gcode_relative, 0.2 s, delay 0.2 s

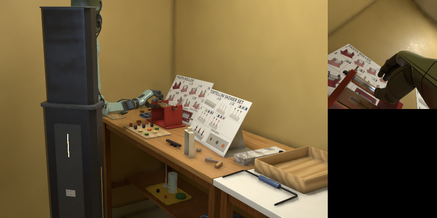R 630 -216 989, 63 -62 -47, 33 -33 88, 31, tips 20 31 148, 31 81 150, 8 81 150, -13 49 80. Base. Camera -1750 -801 1523, 95 22 -23, 23 -97 1

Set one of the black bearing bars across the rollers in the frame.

G91 G1 X-20.9 Y-4.7 Z15.8 A3.7 B2.4 C-5.3 S26.1
M100 (thumb) 0.1 -1.6 0.9
M100 (index) 0.0 0.2 0.8
M100 (middle) 0.0 0.0 0.8
M100 (ring) 0.0 -1.0 0.6
